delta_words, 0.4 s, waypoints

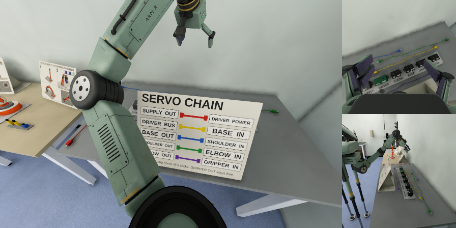R 100 129 549, 32 80 51, 85 0 -53, 116. Base. Camera 501, 0 70 72, 100 0 0

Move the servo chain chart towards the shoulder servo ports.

R left 11 down 12 near 57 tipaway 2 cw 20 tipright 3 close 51 B500500500
